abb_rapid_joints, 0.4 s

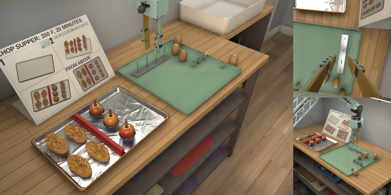R joints -2 51 76 0 53 -88, 965 26 115, 0 0 -100, 100 0 0, 54. Torso joints 158. Camera 211 810 728, 54 -53 -65, -71 -71 -1
MoveAbsJ [-1.7,51.0,76.1,-0.2,52.9,-88.4], vmax, fine, tool0;
g_MoveTo 53.9;
Set_torso [157.8];

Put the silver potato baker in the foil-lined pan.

MoveAbsJ [-1.6,54.1,77.2,0.2,48.5,-88.7], vmax, fine, tool0;
